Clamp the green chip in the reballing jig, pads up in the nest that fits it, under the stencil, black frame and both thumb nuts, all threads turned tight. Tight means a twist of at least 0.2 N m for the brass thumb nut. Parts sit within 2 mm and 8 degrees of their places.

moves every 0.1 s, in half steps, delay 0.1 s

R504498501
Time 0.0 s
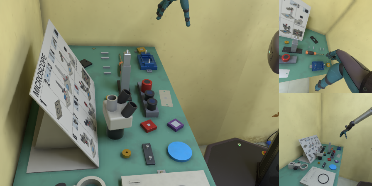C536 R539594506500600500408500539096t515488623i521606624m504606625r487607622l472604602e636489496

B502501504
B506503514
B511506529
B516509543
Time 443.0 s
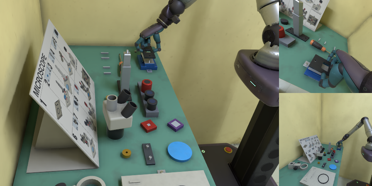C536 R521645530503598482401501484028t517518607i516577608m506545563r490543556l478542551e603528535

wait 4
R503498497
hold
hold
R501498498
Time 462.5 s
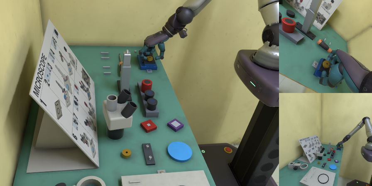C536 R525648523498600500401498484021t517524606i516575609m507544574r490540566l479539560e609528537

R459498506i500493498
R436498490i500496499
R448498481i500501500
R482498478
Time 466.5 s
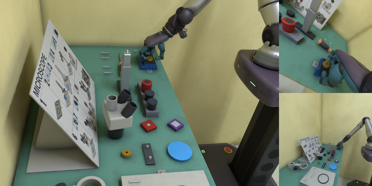C536 R525648523498600500401498483021t517524606i516575609m507544574r490540566l479539560e609528538

R470498512i500493498
R469498503i500495499
Ri500500501
Ri500502501
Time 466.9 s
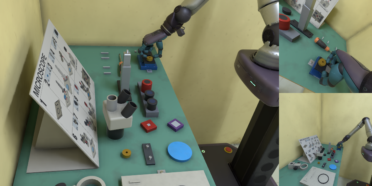C536 R522648525498600500401498484017t517524606i517567607m507544574r490540566l479539560e605529537

hold
hold
R480498489
R464498481
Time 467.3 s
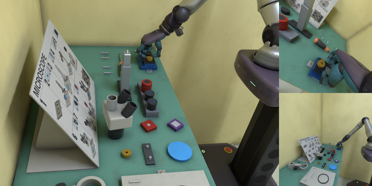C536 R521648525498600500401498484018t517524606i517570608m507544574r490540566l479539560e605529537

R475500477
R500500477
R517498470
R516498459t503500500
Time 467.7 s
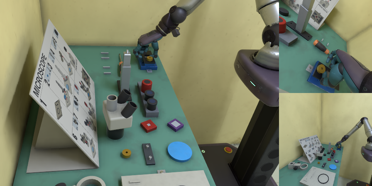C536 R519648522498600500401498484018t514524606i517570608m507544574r490540566l479539560e602529535

R499500453
R488498452t506500500
R501498460t507502499
R524500473500500500500t506505498
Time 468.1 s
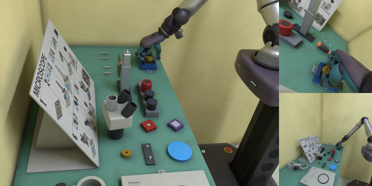C536 R520648516498600500401498483021t519521608i517570608m507544574r490540566l479539560e601528534

R552502499t502505498
R566500514t499502499
R539498519t497500500
R505498522
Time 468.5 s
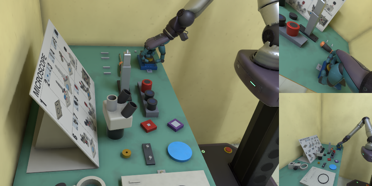C536 R527648516498600500401498484018t518525606i517571608m507544574r490540566l479539560e608528537

R485500529
R486500540i499499499
R502500545i499499499
R517500542i499497499
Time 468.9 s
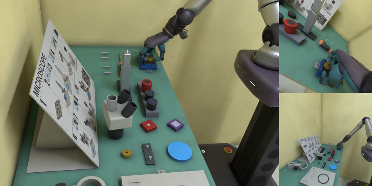C536 R525648521498600500401498483020t517524606i517574608m507544574r490540566l479539560e607528537

R500500531i500495499
R473498514i501493498
R446498497
R437498485i500498500
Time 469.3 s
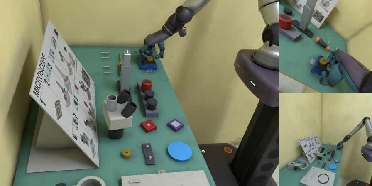C536 R522648524498600500401498484017t517524606i517568607m507544574r490540566l479539560e606529537

R465500480i500501501
R498500477i500502501
R517498470
R517498460
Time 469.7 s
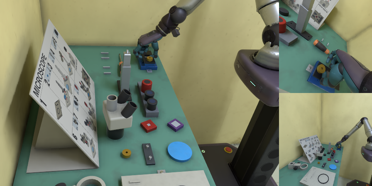C536 R519648522498600500401498484018t514524607i517570608m507544574r490540566l479539560e602529536

R499498453t504500500
R488498452
R501498460t507502499
R525500472t507505497
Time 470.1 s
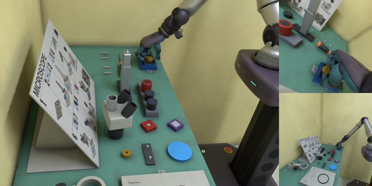C536 R520648516498600499401498484021t518520608i517570608m507544574r490540566l479539560e601528534

R551502497t502505497
R564500513t499501499
R538498520t498500500
R505498522t497499501
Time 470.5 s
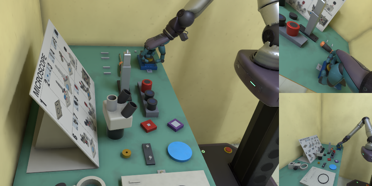C536 R527649516498600500401498484018t519524606i517571608m507544574r490540566l479539560e608528537

R486500527
R486500540
R502500545i499499499
R516500544i499497499
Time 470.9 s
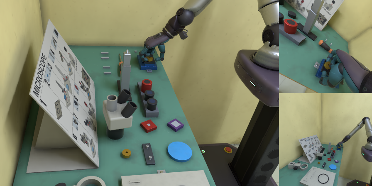C536 R525649521498600500401498483020t517524607i517574608m507544574r490540566l479539560e607529537

R500500531i499495499
R473498514i500494499
R446498497i500494499
R437498485i500499500
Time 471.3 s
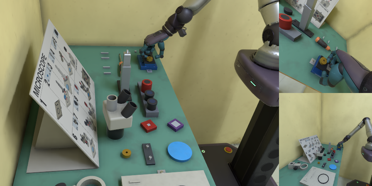C536 R521649524498600500401498484017t517524607i517568608m507544574r490540566l479539560e606529538

R465500480i500501500
R499498476
R518498468
R517498460t503501500i500501500
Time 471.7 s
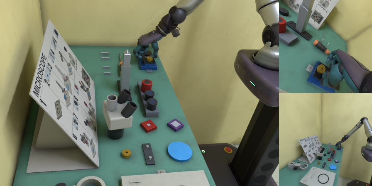C536 R519649522498600500401498484018t513524607i517569608m507544574r490540566l479539560e602529536

R501498454
R488498454t506501499
R501498460t507503498
R524500473t505505497
